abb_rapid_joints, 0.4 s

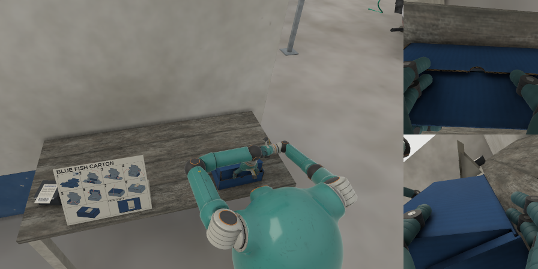R joints 48 36 -23 44 137 -85 15, 545 -166 102, 7 100 0, 87 -6 -49, 97, tips 0 -59 145, 12 57 147, -12 53 147. L joints 90 22 -75 98 68 -87 -1, 416 -73 103, 20 -3 -98, 9 100 -1, 99, tips 0 59 145, 12 -57 147, -12 -57 146. Torso joints 472. Base. Camera -324 463 1236, 68 -26 -69, -34 -94 2
T_ROB_R: MoveAbsJ [47.8,35.6,-22.8,44.0,137.0,-85.3,15.5], vmax, fine, tool0;
T_ROB_R: g_MoveTo 96.8;
T_ROB_R: Set_thumb [0.0,-58.8,145.3];
T_ROB_R: Set_index [11.5,57.0,146.6];
T_ROB_R: Set_middle [-11.5,53.2,147.4];
T_ROB_L: MoveAbsJ [90.0,21.9,-75.1,97.6,68.4,-87.3,-1.3], vmax, fine, tool0;
T_ROB_L: g_MoveTo 98.8;
T_ROB_L: Set_thumb [0.0,58.7,145.4];
T_ROB_L: Set_index [11.5,-57.1,146.9];
T_ROB_L: Set_middle [-11.5,-57.2,146.4];
Set_torso [471.7];
Set_base [0.0,0.0,0.0];

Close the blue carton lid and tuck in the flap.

T_ROB_R: MoveAbsJ [46.6,35.2,-22.2,44.6,136.4,-85.3,10.0], vmax, fine, tool0;
T_ROB_R: g_MoveTo 96.3;
T_ROB_R: Set_thumb [0.0,-57.7,145.3];
T_ROB_R: Set_index [11.5,57.3,146.5];
T_ROB_R: Set_middle [-11.5,55.8,146.4];
T_ROB_L: MoveAbsJ [90.0,21.9,-75.4,99.5,67.5,-87.9,1.0], vmax, fine, tool0;
T_ROB_L: g_MoveTo 98.9;
T_ROB_L: Set_thumb [0.0,59.3,145.5];
T_ROB_L: Set_index [11.5,-57.5,146.9];
T_ROB_L: Set_middle [-11.5,-57.6,146.2];
Set_base [0.0,0.1,0.0];
